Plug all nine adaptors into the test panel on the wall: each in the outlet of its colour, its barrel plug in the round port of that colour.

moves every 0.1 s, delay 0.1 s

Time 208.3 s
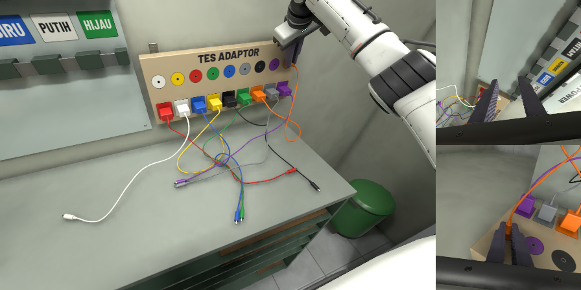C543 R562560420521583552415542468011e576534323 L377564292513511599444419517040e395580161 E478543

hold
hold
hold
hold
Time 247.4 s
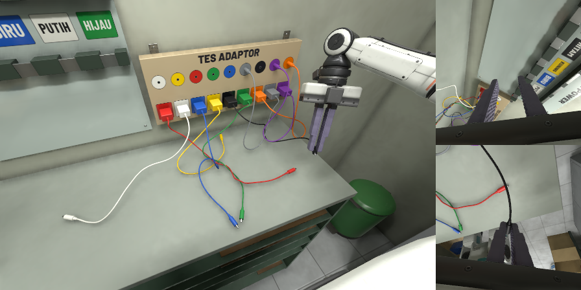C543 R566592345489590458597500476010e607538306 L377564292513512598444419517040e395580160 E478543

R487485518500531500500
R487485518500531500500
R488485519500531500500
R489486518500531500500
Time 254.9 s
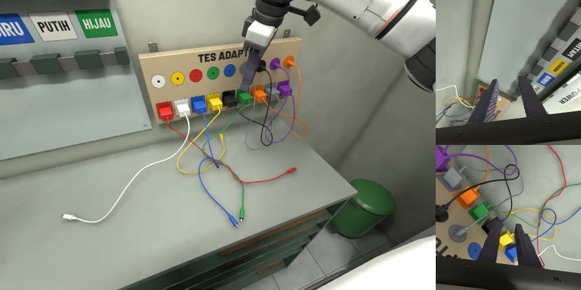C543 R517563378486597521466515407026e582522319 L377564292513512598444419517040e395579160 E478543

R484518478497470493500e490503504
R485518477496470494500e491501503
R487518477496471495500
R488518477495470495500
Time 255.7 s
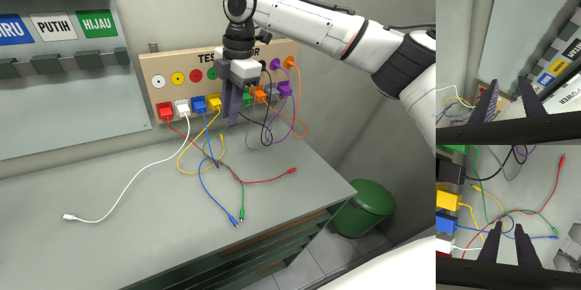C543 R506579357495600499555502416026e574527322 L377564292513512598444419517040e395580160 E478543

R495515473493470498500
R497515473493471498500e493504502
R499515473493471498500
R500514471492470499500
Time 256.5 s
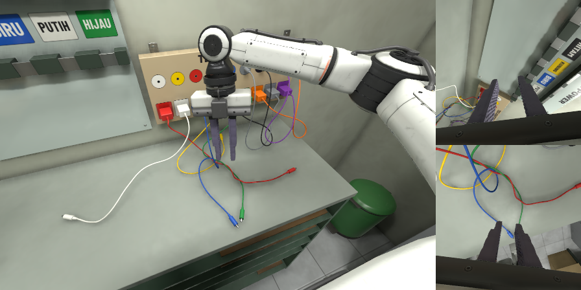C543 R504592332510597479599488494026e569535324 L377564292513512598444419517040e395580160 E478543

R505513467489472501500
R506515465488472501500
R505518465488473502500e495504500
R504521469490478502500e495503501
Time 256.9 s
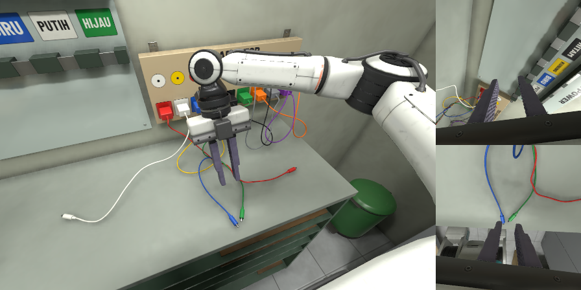C543 R507598318520593470592492538026e567536324 L377563292513512598444419517040e395579160 E478543

R504523474492484501500e495509501
R502523485495491501500
R500519495
R500511499
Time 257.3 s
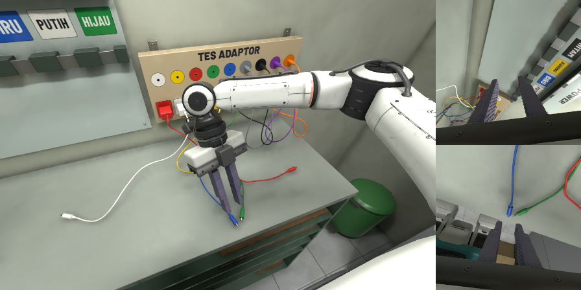C543 R508607307527590465579500561026e565538324 L377563292513512598444419517040e395579160 E478543

hold
hold
hold
R501505500501501500500
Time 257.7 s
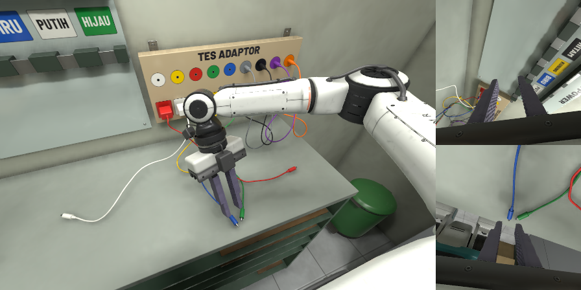C543 R508610306527590465579500561026e565540324 L377563292513512598444419517040e395579160 E478543

R502511499501502500500
R502517499500503500500
R502520499500504500500
R501520499500504500500
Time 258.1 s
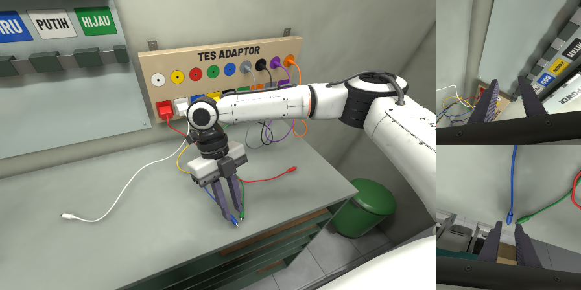C543 R509615306526590464582500558026e566542324 L377562292513512598444419517040e395579160 E478543

R501516500
R500511500
R500507500
hold
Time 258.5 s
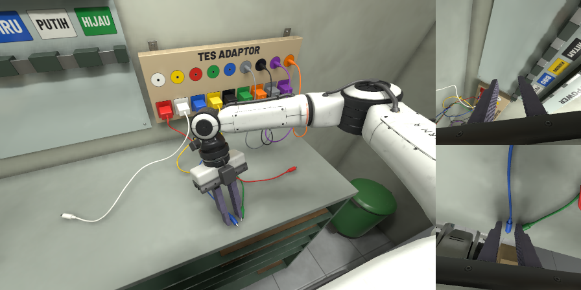C543 R509621306525590464583500556026e566546324 L377562292513512598444419517040e395579160 E478543

hold
hold
R500498500
R500492500
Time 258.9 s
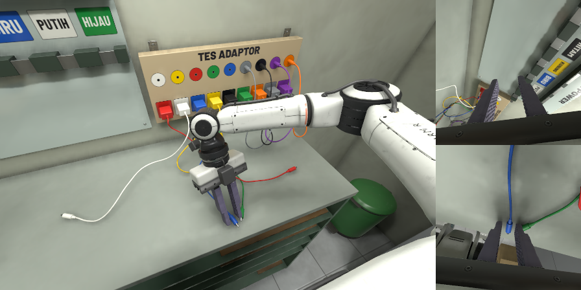C543 R509621306525590464583499556026e566546324 L377563292513512598444419517040e395579160 E478543

R499484500
R499479500e501487501
R500480500
R500484500
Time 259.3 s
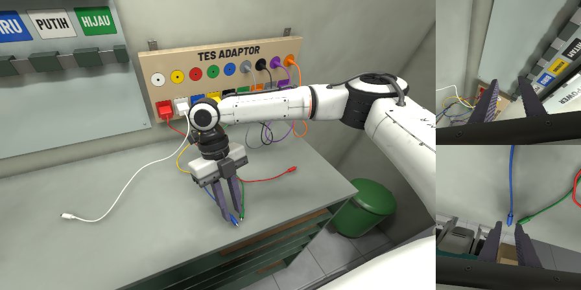C543 R509614306525590464583500556026e566543324 L377562292513512598444419517040e395579160 E478543

R500489500
R500492500
hold
R500499500
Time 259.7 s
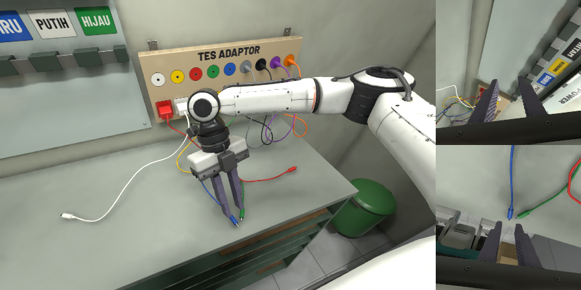C543 R509609306524590464583500556026e567540324 L377562292513512598444419517040e394579160 E478543

hold
hold
R501505500
R501511500
R502518500
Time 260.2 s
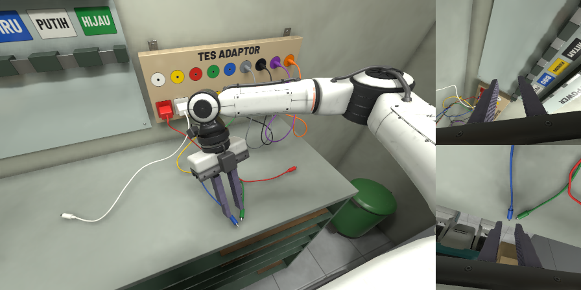C543 R509611306525590464583500556026e567540324 L377562292513512598444419517040e394579160 E478543

R501522499
R501520499500499500500
R500516500
R500512500
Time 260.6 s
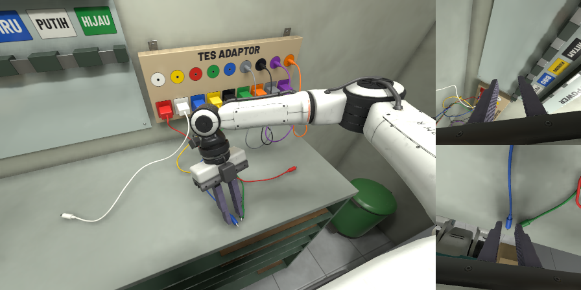C543 R510619306525590464583499556026e566545324 L377562292513512598444419517040e394579160 E478543

R500507500
R501505500
R501505500
hold
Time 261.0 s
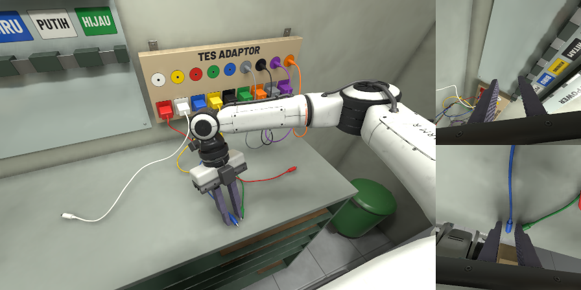C543 R509621306525590464582499557026e566546324 L377562292513512598444419517040e395579160 E478543

hold
hold
hold
R501498500500500500500e501496500
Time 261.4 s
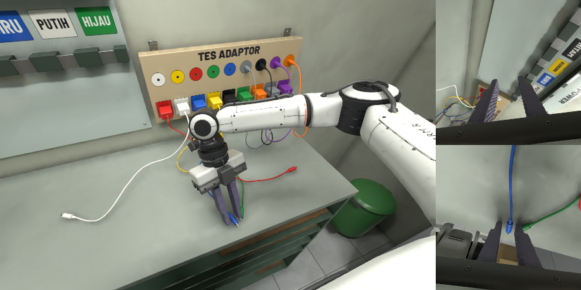C543 R509621306525590464583499556026e565546324 L377562292513512598444419517040e395579160 E478543

R501492500e498492501
R499484500500500500500
R499480500
R500480500
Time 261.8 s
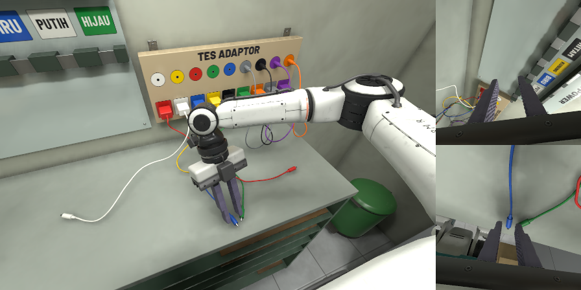C543 R509616306526590464583499556026e565544324 L377562292513512598444419517040e395579160 E478543

R500483500
R500488500
R500493500
R500497500
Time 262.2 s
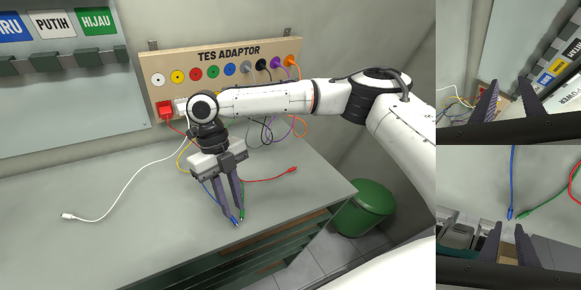C543 R509610306526590464582499557026e566541324 L377562292513512598444419517040e395579160 E478543

hold
hold
R500505500
R501511499
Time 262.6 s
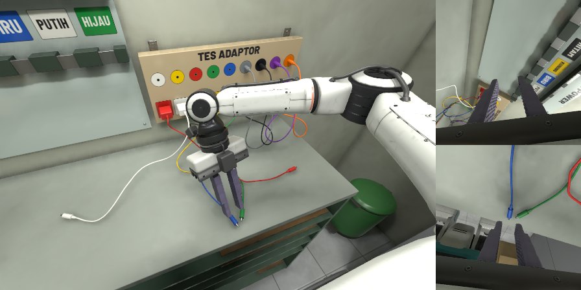C543 R509610306526590464582499557026e566540324 L377562292513512598444419517040e395579160 E478543

R501517499
R501521500500500501500
R501520500
R501516500
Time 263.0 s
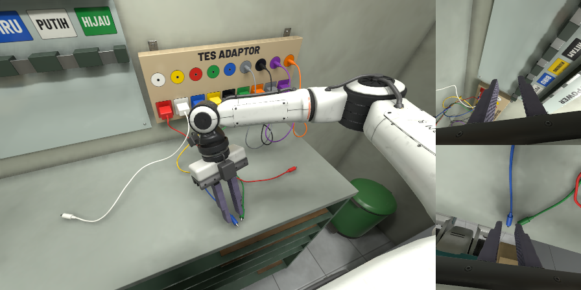C543 R509617306525590464583500556026e566544324 L377562292513512598444419517040e395579160 E478543

R500511500
R499507500
R500504500
hold
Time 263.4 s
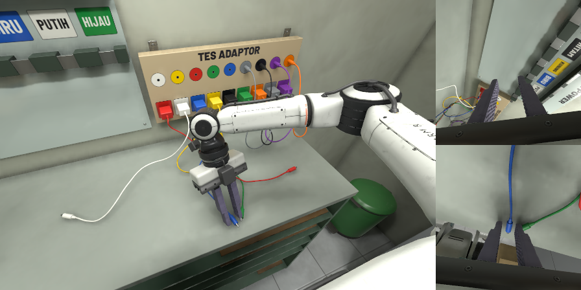C543 R509621306525590464583500557026e566546324 L377563292513512598444419517040e395579160 E478543

hold
hold
R502503500500500500474
hold
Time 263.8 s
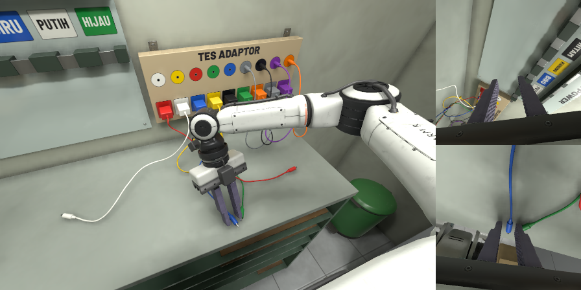C543 R509621306525590464582499557026e566546324 L377563292513512598444419517040e395579160 E478543

hold
hold
hold
hold
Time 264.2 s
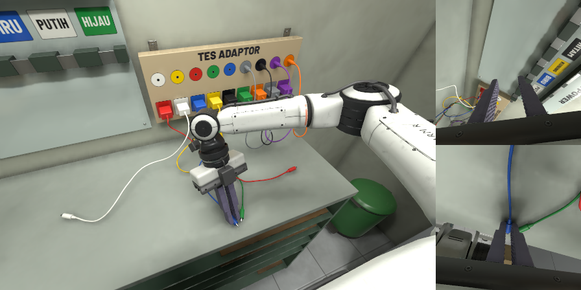C543 R509621306525590464583499557011e566546323 L377562292513512598444419517040e395579160 E478543

hold
hold
R501490500e501491501
R500477500501501500500
R499462503502504500500
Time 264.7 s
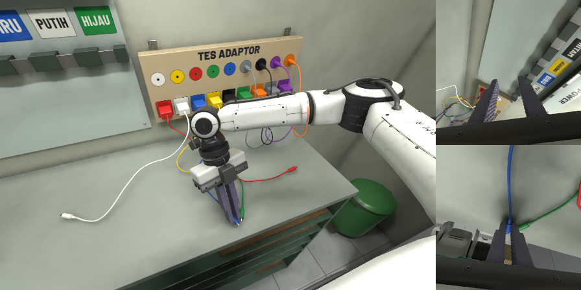C543 R510618306525590464583499556011e566545323 L377562292513512598444419517040e394579160 E478543

R499453508504509499500
R498457516507517497500
R496465522510523496500e504476499
R497473525511526496500e505477498
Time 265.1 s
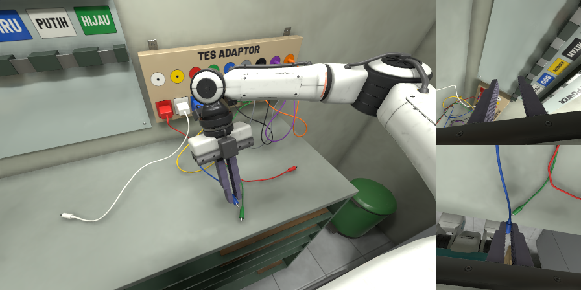C543 R508600311520593468592493539011e569536324 L377562292513512598444419517040e394579160 E478543

R497477526512528497500
R498481525512529497500
R499481526511528498500
R500482525510528499500
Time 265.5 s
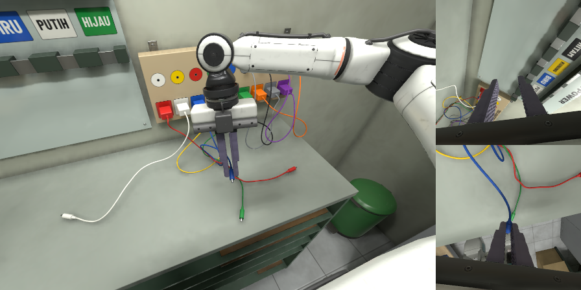C543 R507591322513597478599486495011e572528322 L377563292513512598444419517040e395579160 E478543

R500483525510529499500e507486496
R500483524510529499500e505485496
R500482523510529500500e506488496
R501482522509529502500e509489495
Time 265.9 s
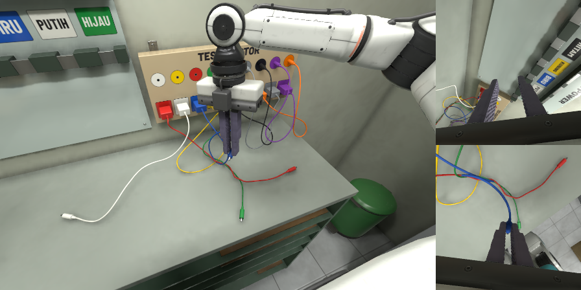C543 R507583333506599488587489452011e575522321 L377563292513512598444419517040e395579160 E478543

R503482522508529502500
R503481521508530502500
R503480521507530503500
R505479520507529504500
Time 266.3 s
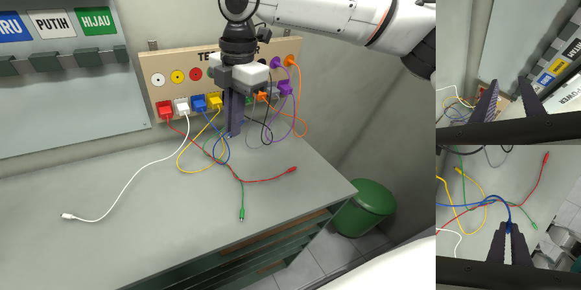C543 R508574342500600499557500418011e578518319 L377562292513512598444419517040e395579160 E478543

R506479520507529505500
R506478520506530505500e508490494
R507478520505530506500e507489494
R507478520505529506500e507491494
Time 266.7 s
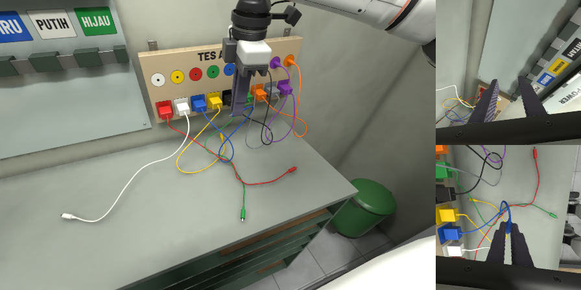C543 R511565351494599510514511402011e582514317 L377562292513512598444419517040e395579160 E478543

R508478521505529507500e506493495
R507479522505529508500e506494495
R507480524505529508500e504494496
R506484526504529508500e500495498
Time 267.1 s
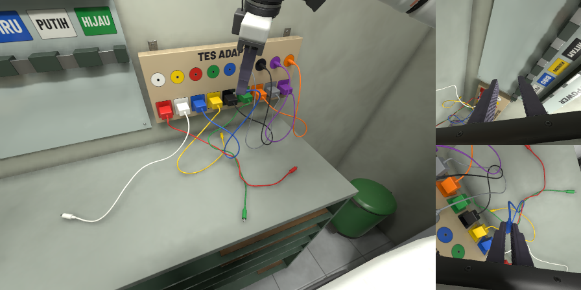C543 R514555361490597521469517406011e585511314 L377562292513512598444419517040e395579160 E478543

R504488528504529510500e500497499
R501495530504528510500e499500500
R499500530504528511500
R497506530503528511500
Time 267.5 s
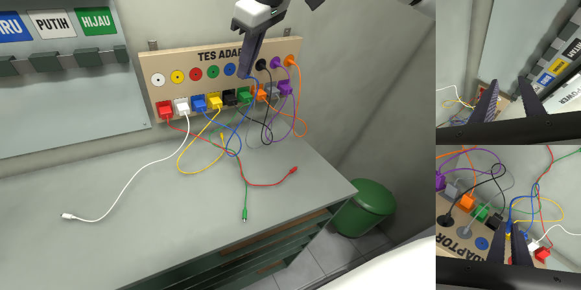C543 R515551374487594531430514430011e585509314 L377562292513512598444419517040e394579160 E478543

R496510531503526511500
R495511531503521510500
R495511528502516508500
R494509523501509505500
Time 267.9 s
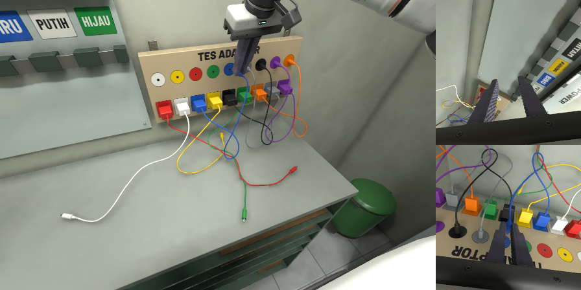C543 R513555387485591539409503460011e582512316 L377562292513512598444419517040e395579160 E478543

R494507517
R496504509
hold
hold
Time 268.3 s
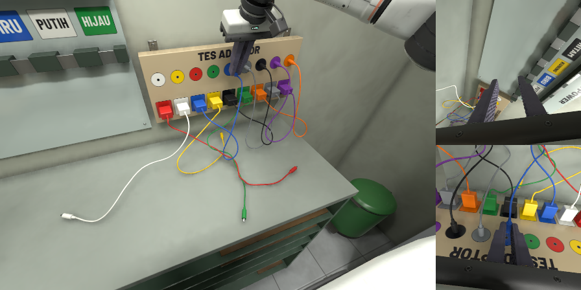C543 R511558393485590541407500464011e577514318 L377562292513512598444419517040e395579160 E478543

hold
R499500502
R498499505e495496500
R498499506
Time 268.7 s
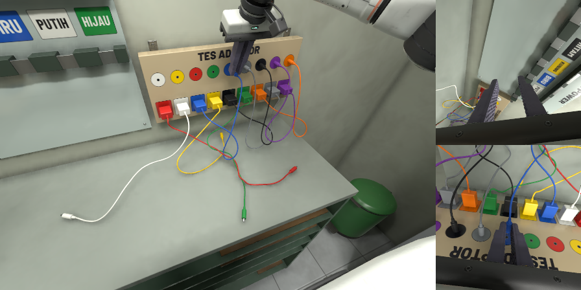C543 R511558394484590541407500464011e577514318 L377562292513512598444419517040e395579160 E478543

R498499506
R498500506
R497500506
hold
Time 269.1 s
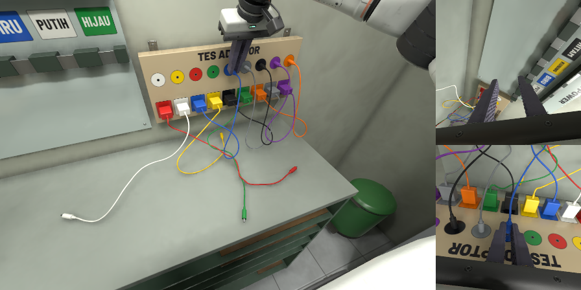C543 R510558396484590541407500464011e574513319 L377563292513512598444419517040e395579160 E478543

hold
hold
R500499502
R499499504
R498499506
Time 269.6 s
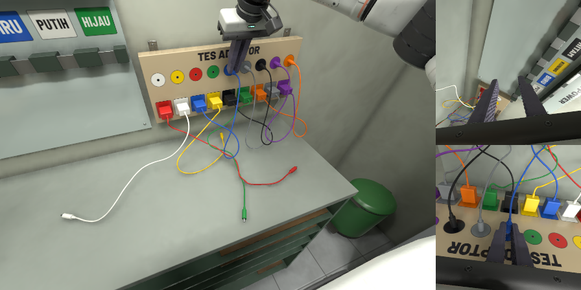C543 R509558397485590540407500464011e573513319 L377563292513512598444419517040e395579160 E478543

R497500508501500500500
R497500509
R497500509
R497500510
